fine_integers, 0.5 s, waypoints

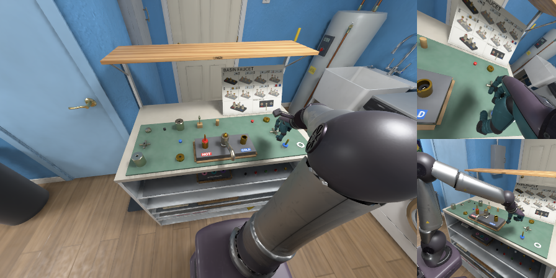R 463 -247 109, 5 11 -99, 94 -34 1, 26, tips 16 18 106, 16 76 107, 6 43 74, -10 40 66, -21 39 60. Base. Head -7 46. Camera 21 142 580, 69 -9 -72, -13 -99 0
46294,-24738,10864,-25110,-17727,-1577,2606,1635,1842,10635,1635,7562,10732,608,4334,7399,-970,4009,6589,-2106,3882,5978,0,0,0,-1301,8000

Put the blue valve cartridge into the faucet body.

45615,-33236,8154,-26550,-15501,-1653,2651,1591,1772,10699,1617,7616,10729,610,4333,7360,-974,4013,6524,-2125,3926,5945,5,-15,0,-1299,8001
